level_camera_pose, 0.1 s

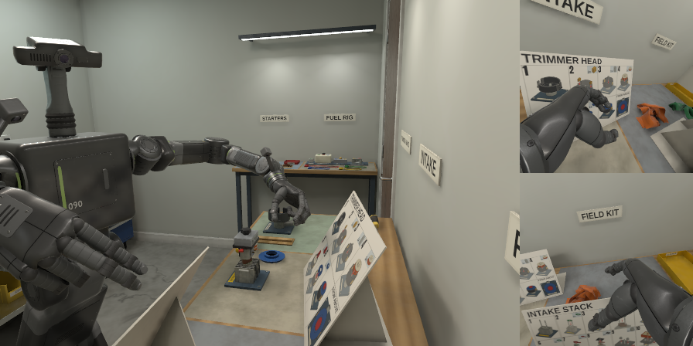R -192 187 404, 40 75 53, 79 0 -61, 96, tips 15 -12 123, 24 101 126, 6 106 125, -10 40 66, -21 39 59. L 61 318 923, -30 57 -76, -93 0 37, 45, tips 15 -17 124, 23 -77 125, 6 -77 125, -10 -41 66, -21 -39 60. Base. Camera 1420, -1 20 98, 100 3 0
R452547351540575553579500439096t500500500i500500500m500500500r500500500l500500500 L515579481470557424407500537045t500500500i500500500m500500500r500500500l500500500 B500500500

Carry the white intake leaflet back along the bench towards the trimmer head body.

Ri500504498l501500500 L515579480470557424407500537045
